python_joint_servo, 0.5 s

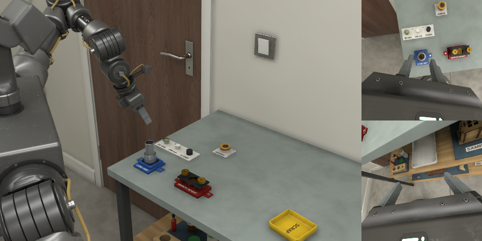R joints 11 28 -23 115 -58 -39 -106, 468 -124 767, 47 57 -67, 54 -79 -29, 110. L joints 131 55 -126 142 -76 -13 -4, 442 378 1012, 42 13 -90, 10 -99 -9, 42. Torso joints 710. Base. Camera 74 -933 1699, 31 83 -46, 93 -36 -2
right.servo_j([0.185, 0.492, -0.403, 2.013, -1.005, -0.682, -1.858])
right.gripper.move(0.110)
left.servo_j([2.288, 0.959, -2.202, 2.476, -1.320, -0.220, -0.064])
left.gripper.move(0.042)
torso.move(0.710)
base.move(0.000, 0.000, 0.000)

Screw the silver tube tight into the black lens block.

right.servo_j([0.186, 0.489, -0.406, 2.011, -1.004, -0.686, -1.859])
left.servo_j([2.491, 0.817, -2.553, 2.509, -1.075, -0.332, 0.159])
